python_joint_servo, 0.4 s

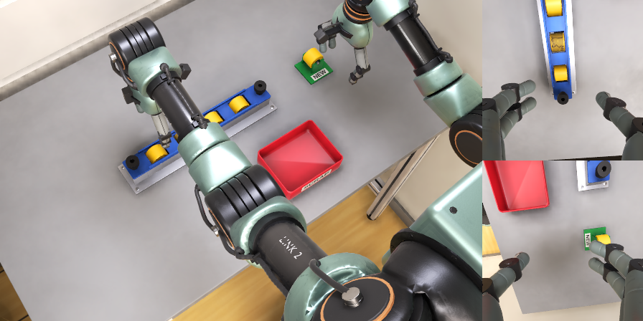R joints 14 -2 98 -1 -110 8, 495 -220 197, 4 2 -100, 99 -13 4, 72, tips 0 -50 146, 12 40 147, -12 40 147. L joints 39 -9 56 -7 -96 -6, 612 153 183, 0 0 -100, -98 20 0, 73, tips 0 50 146, 12 -40 147, -12 -40 147. Torso joints 945. Base. Camera 111 375 1127, 32 -29 -90, -62 -78 3
right.servo_j([0.249, -0.042, 1.708, -0.023, -1.915, 0.135])
right.gripper.move(0.072)
right.move_thumb(0.000, -0.050, 0.146)
right.move_index(0.012, 0.040, 0.147)
right.move_middle(-0.012, 0.040, 0.147)
left.servo_j([0.686, -0.163, 0.975, -0.128, -1.667, -0.108])
left.gripper.move(0.073)
left.move_thumb(0.000, 0.050, 0.146)
left.move_index(0.012, -0.040, 0.147)
left.move_middle(-0.012, -0.040, 0.147)
torso.move(0.945)
base.move(0.000, 0.000, 0.000)

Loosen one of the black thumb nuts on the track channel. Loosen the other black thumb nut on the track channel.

right.servo_j([0.372, -0.143, 1.508, -0.119, -1.849, 1.003])
right.gripper.move(0.057)
right.move_thumb(0.000, -0.039, 0.146)
right.move_index(0.012, 0.036, 0.147)
right.move_middle(-0.012, 0.036, 0.147)
left.servo_j([0.694, -0.109, 0.973, -0.086, -1.669, -1.024])
left.gripper.move(0.053)
left.move_thumb(0.000, 0.035, 0.146)
left.move_index(0.012, -0.034, 0.147)
left.move_middle(-0.012, -0.034, 0.147)
